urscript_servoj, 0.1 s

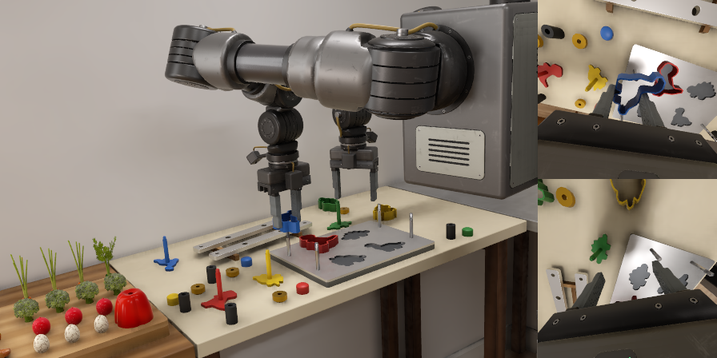R joints 99 14 -117 98 -64 6 60, 515 -126 940, 0 0 -100, -92 -39 0, 83. L joints 98 18 -111 107 -70 1 -5, 480 134 951, 1 0 -100, -6 -100 0, 42. Torso joints 792. Base. Camera -443 916 1347, 76 -61 -24, -64 -77 -8
servoj([1.7325, 0.2521, -2.0458, 1.7105, -1.1178, 0.0990, 1.0476]) # right
rq_move(62) # right
servoj([1.7106, 0.3155, -1.9454, 1.8751, -1.2188, 0.0240, -0.0954]) # left
rq_move(158) # left
set_torso([0.792])
set_base([0.000, 0.000, 0.0000])

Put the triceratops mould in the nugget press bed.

servoj([1.7500, 0.3809, -2.1200, 1.7254, -1.0692, 0.0965, 0.7433]) # right
servoj([1.7039, 0.1747, -1.9404, 1.9112, -1.2053, 0.0159, 0.4190]) # left
rq_move(169) # left
set_torso([0.790])
